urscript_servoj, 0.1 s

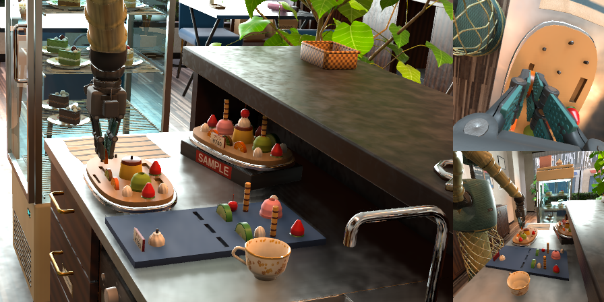R joints 128 20 47 125 -69 -47 -19, 551 4 84, -1 4 -100, 98 21 0, 7. Torso joints 581. Base. Camera 467 -1686 657, 21 93 -31, 98 -19 8
servoj([2.2394, 0.3440, 0.8131, 2.1784, -1.2050, -0.8219, -0.3389])
rq_move(239)
set_torso([0.581])
set_base([0.000, 0.000, 0.0000])

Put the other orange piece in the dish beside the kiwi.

servoj([2.2199, 0.3193, 0.7979, 2.1765, -1.2325, -0.7867, -0.3118])
rq_move(254)
set_base([0.000, 0.000, 0.0002])
